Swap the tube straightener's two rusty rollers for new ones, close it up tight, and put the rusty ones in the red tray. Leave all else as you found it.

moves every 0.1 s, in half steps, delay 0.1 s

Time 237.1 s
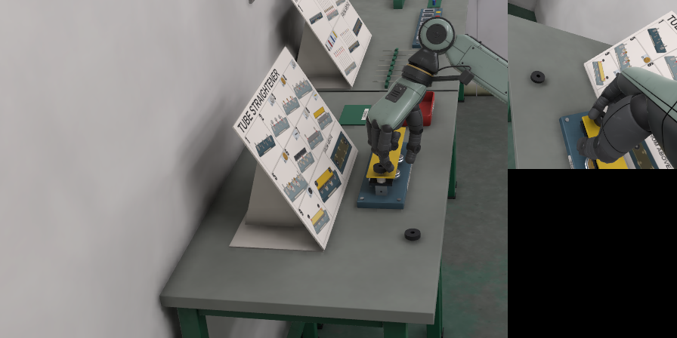C527 R553702638500600500414500449020t519526649i522579649m508552590r487549580e644681622

R469500542i496512502
R491504554
R518502545
R537498524i499497499
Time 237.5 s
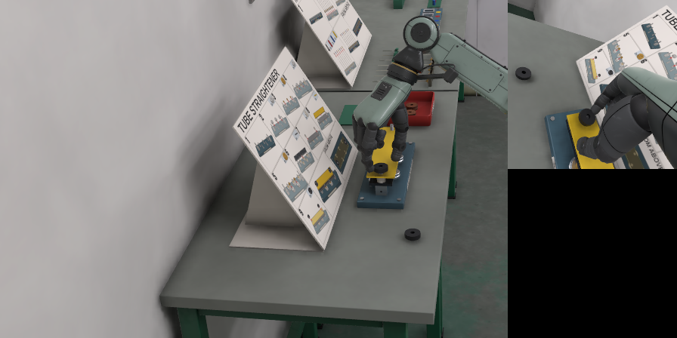C527 R549702645500600500414500449027t519526649i519592651m508552590r487549580e640680625

R544498498i500495499
R539500479i500494499
R523502457i500492499
R509502442498494496500i500496500
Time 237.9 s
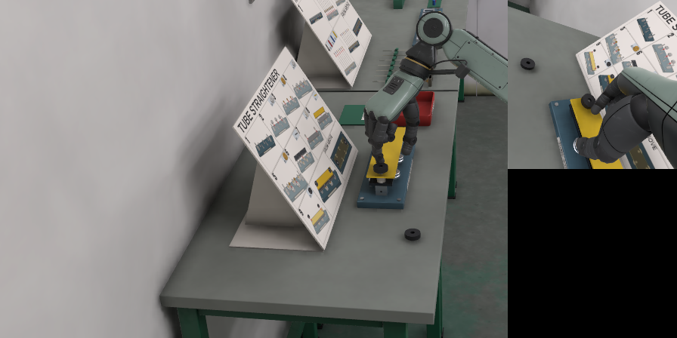C527 R556702646499600500413499451023t519526649i520585649m508552590r487549580e646681621

R483500453i499502500
R462502474i499504501
R457502503i499504500
R461500526i498507501
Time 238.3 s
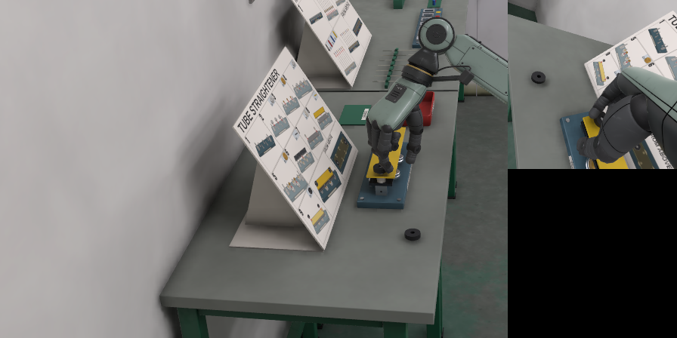C527 R553702637501600500414501449021t519526649i521581649m508552590r487549580e644681622

R474500542i497507501
R495502549
R520502541i499497500
R536500522i500494499
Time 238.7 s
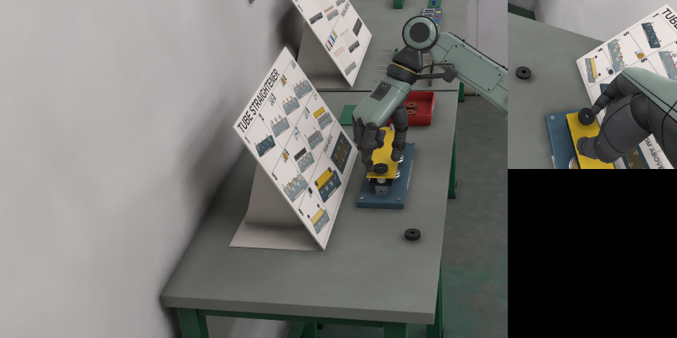C527 R549702645500600500414500449027t519526649i518593651m508552590r487549580e640680625

R542500499i500493499
R540500478i500492499
R526502458i500493499
R505502448
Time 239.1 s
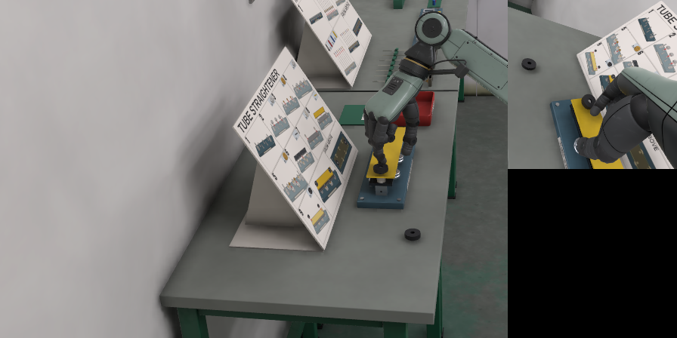C527 R557702646500600500413500450023t519526649i520584649m508552590r487549580e646681621

R481500458i499501500
R464500478i499504501
R457502503i499504501
R461500524i498508501
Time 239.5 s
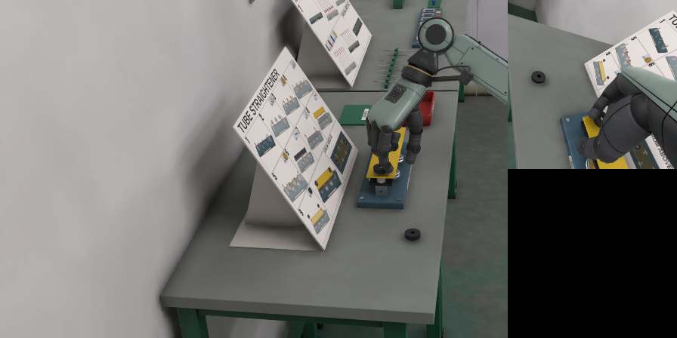C527 R554702637501600500414501449021t519526649i521580649m508552590r487549580e645681621

R474500542i497510501
R494504552i497503500
R519504544i498498500
R537500524i499495500
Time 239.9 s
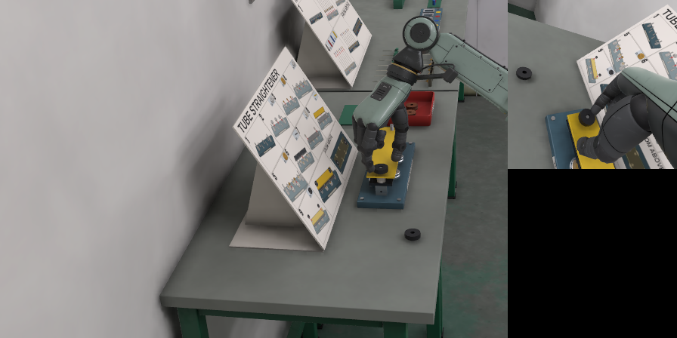C527 R549702645500600500414500449028t519526649i518593650m508552590r487549580e640680625

R542498499i500494500
R539500479i500491499
R526502458i500491499
R510502444i500496499
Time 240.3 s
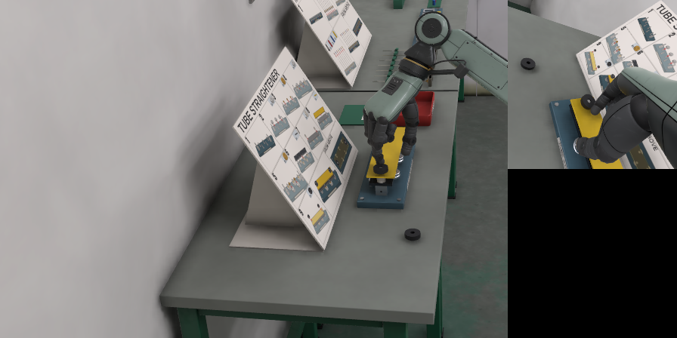C527 R556702646500600500413500451023t519526649i520584650m508552590r487549580e646681621

R482500455i499501500
R465502475i499504501
R459502503i498505501
R461502521i498508501
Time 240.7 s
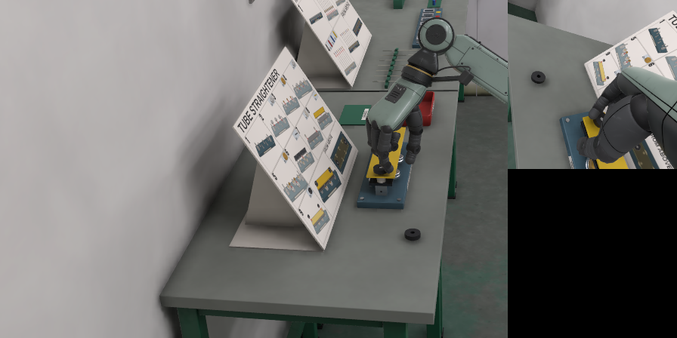C527 R553702637501600500414501449020t519526649i521578649m508552590r487549580e644681622

R473502522i496511501
Ri497505500
R499502507
Ri499499500
